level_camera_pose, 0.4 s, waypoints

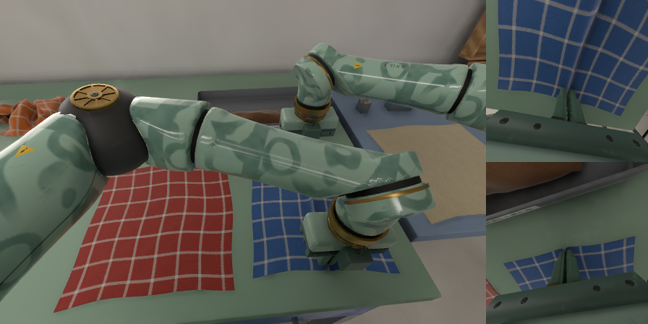R 139 405 393, 2 100 1, 100 -2 4, 2. L 143 405 143, 0 100 0, 100 0 5, 4. Base. Head -5 48. Camera 1281, 0 74 67, 100 0 0
R535601348502600501600498504002 L536601286500600500600500505004 B500500500 E500500

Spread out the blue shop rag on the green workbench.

R535593348502600500600498505000 L536593285499600501600501504000
